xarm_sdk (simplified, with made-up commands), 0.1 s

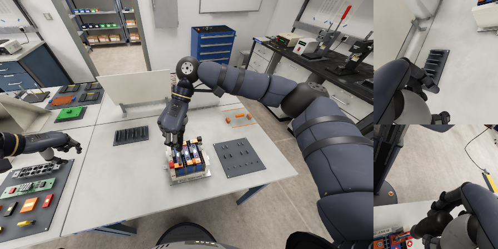R 399 12 304, 0 0 -100, -85 52 0, 24, tips 15 26 124, 24 65 125, 6 65 125, -10 40 65, -21 39 59. L 390 400 243, 0 0 -100, -82 57 0, 19, tips 15 -23 125, 16 -70 125, 6 -43 74, -10 -40 66, -21 -39 59. Base. Camera 129 -4 674, 67 -4 -74, -5 -100 0
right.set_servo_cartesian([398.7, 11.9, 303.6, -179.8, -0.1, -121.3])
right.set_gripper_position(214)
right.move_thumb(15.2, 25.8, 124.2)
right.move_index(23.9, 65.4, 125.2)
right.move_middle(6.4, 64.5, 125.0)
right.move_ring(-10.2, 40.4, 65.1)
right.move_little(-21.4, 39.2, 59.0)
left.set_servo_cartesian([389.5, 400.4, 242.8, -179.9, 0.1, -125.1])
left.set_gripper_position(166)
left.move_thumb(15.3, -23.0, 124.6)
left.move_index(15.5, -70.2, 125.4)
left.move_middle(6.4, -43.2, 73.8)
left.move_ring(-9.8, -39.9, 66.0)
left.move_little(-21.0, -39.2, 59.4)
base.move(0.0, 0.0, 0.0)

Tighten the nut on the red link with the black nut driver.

right.set_servo_cartesian([398.9, 12.1, 303.5, -179.8, -0.1, -122.3])
right.set_gripper_position(73)
right.move_thumb(16.8, 49.0, 116.6)
right.move_index(21.9, 55.4, 122.2)
right.move_middle(5.5, 53.8, 121.1)
right.move_ring(-10.2, 40.4, 62.8)
right.move_little(-20.4, 39.2, 56.0)
left.set_servo_cartesian([389.6, 400.6, 242.7, -179.9, 0.1, -125.1])
left.set_gripper_position(165)
left.move_thumb(15.7, -23.3, 124.6)
left.move_index(15.4, -69.9, 125.4)
left.move_middle(6.4, -43.7, 73.9)
left.move_ring(-9.9, -39.8, 66.0)
left.move_little(-20.7, -39.2, 59.4)
base.move(0.1, 0.1, 0.0)
